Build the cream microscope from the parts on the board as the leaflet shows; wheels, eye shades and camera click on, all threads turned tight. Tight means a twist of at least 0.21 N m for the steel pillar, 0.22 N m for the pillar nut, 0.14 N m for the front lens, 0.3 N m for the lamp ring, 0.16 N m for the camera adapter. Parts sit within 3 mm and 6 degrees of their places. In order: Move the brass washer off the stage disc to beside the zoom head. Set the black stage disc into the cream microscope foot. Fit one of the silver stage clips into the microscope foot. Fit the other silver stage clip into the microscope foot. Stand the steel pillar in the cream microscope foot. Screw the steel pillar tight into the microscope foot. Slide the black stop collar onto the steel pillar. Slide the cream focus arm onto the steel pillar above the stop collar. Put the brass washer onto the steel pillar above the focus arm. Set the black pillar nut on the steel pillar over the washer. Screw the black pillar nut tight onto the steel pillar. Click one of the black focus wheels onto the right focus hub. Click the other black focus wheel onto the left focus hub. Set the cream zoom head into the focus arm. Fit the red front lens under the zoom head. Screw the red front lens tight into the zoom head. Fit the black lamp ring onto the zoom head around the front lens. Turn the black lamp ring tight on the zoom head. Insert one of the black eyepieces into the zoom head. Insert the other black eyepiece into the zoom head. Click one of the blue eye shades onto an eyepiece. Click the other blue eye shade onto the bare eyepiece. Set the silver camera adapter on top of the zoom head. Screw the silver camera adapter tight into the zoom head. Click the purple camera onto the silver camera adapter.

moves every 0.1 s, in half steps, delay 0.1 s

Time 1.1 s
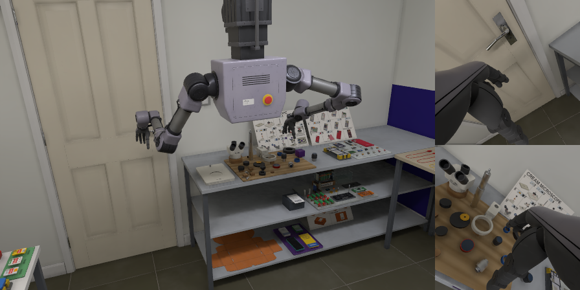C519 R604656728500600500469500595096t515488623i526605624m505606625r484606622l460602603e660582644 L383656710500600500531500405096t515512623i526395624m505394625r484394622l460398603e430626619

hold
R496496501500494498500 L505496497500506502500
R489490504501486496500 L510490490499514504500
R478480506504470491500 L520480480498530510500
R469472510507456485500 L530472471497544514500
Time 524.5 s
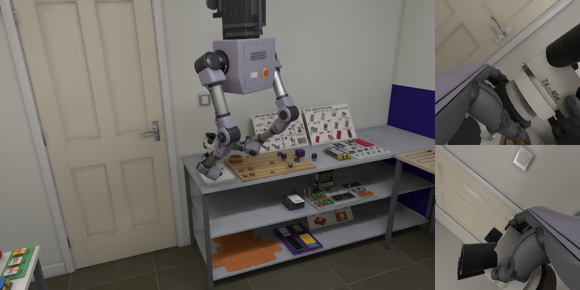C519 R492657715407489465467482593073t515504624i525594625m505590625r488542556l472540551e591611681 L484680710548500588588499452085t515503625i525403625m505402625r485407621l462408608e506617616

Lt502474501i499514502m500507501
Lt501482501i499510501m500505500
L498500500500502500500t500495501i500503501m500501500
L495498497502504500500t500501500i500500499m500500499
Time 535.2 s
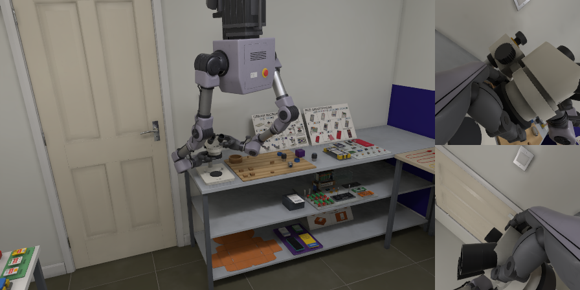C519 R492657715407489465467481593073t515504624i525594625m505590625r488543556l472541551e591611681 L483680712598500519519501402086t515502624i525402626m505401625r485405622l462408608e477622641

L509498486500424498500t500477501
L508498489500436498500t500482501i499508501m500503500
L507500493500456498500t501486501i500508501
L504500499500468500500i499509502m500504500
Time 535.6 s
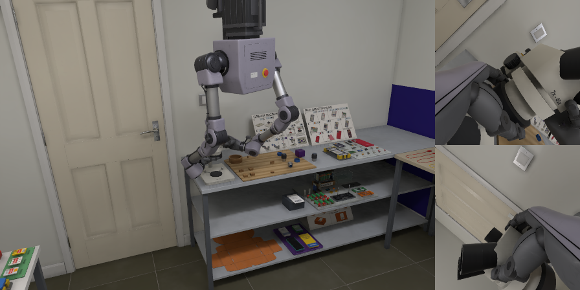C519 R492657715407489465467481593073t515504624i525594625m505590625r488543556l472541551e591611681 L483680711581500559559500419085t515501624i525401625m505400625r485406622l462407608e493621623

L504500499500468500500t501487501
L504498499500470498500t501487501i499508502m500503501
L506498499500468498500
L507500497502458500500t501484501i499509501m500504500
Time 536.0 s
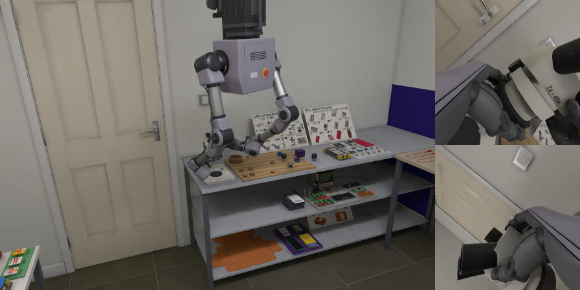C519 R492657715407489465467481593073t515504624i525594625m505590625r488543556l472541551e591611681 L484680710566500576576500434086t514502624i525402626m505401626r485406622l462407608e500619618

L509500496502452500500t502481501i499510501
L506500499500468500500t502480501m500504500
Lt502481501
Lt502483501
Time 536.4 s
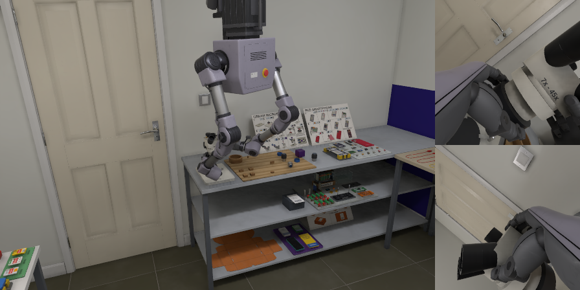C519 R492657715407489465467481593073t515504624i525594625m505590625r488543556l472541551e591611681 L484680710547500588588500453085t515502624i525402625m505401625r485406622l462407608e507617616

Lt501485501i499508501m500503500
Lt501489501i500506501m500502500
L498500500500502500500t500496500i500502500m500501500
L495498495500504500500t500500501i500499500m500499500
L495498495500504500500t500501500r500499500l500499500
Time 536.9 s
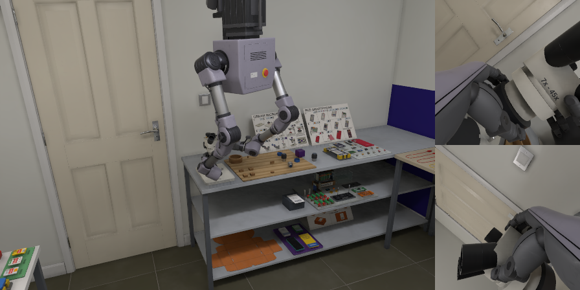C519 R492657715407489465467481593073t515504624i525594625m505590625r488543556l472541551e591611681 L484680710548500588588500452087t514503624i525401625m505401625r485406622l462407608e506617616

L495500495500508500500i500499500m500499500r500498500l500499499
L490500498500528500500t501500500i500499500m500498500l500498499
L483500503502550500500t500503500i500497500m500497500r500496500l499496498
L481500513502568500500t500508499i500495499m500494500r499492500l498491496
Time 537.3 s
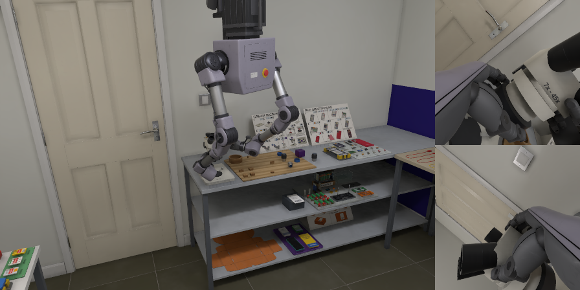C519 R492657715407489465467482593073t515504624i525594625m505590625r488543556l472541551e591611681 L482680709565499576576500435091t515505624i525399625m505398625r485403622l463408608e499619617

L484502519500582502500t500509498r499490500l498491496
L487502524498590502500t500505499i500497499l498491496
L493502523498588502500
L504500521500578502500
